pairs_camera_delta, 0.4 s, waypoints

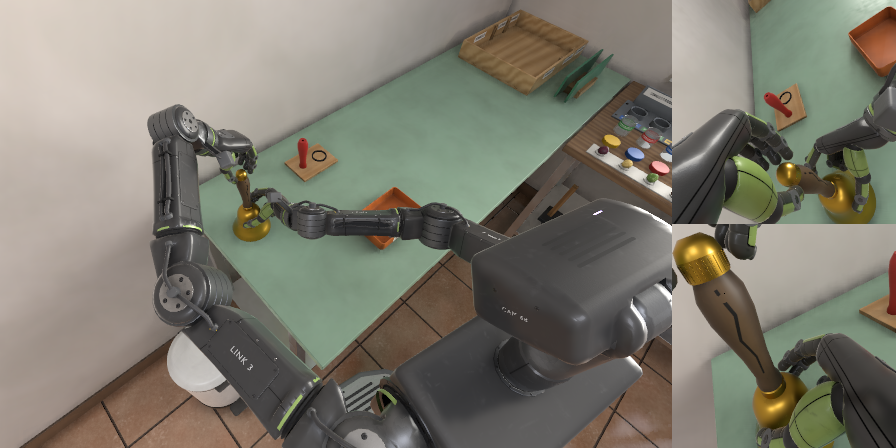R -228 -31 972, -83 34 44, -3 -82 57, 64, tips 16 9 125, 24 88 126, 6 87 125, -10 40 65, -21 39 59. L -218 -115 846, -6 56 82, -60 64 -48, 31, tips 15 -27 124, 21 -71 125, 4 -74 125, -12 -73 122, -27 -75 109. Base. Camera 855, 7 -57 -82

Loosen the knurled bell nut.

R: position x=-2 y=+1 z=+2 rotation rx=+0.0 ry=+0.1 rz=+0.1 grip=+1 thumb thumb_x=+0 thumb_y=+0 thumb_z=+0 index index_x=+0 index_y=-4 index_z=+0 middle middle_x=+0 middle_y=-4 middle_z=+0 ring ring_x=+0 ring_y=+0 ring_z=+1 little little_x=+0 little_y=+0 little_z=+1 | L: position x=+0 y=+1 z=+2 rotation rx=+0.0 ry=-0.1 rz=+0.0 grip=+4 thumb thumb_x=-1 thumb_y=+4 thumb_z=+0 index index_x=+0 index_y=+0 index_z=+1 middle middle_x=+0 middle_y=+3 middle_z=+0 ring ring_x=+0 ring_y=+2 ring_z=+0 little little_x=+0 little_y=+2 little_z=+0
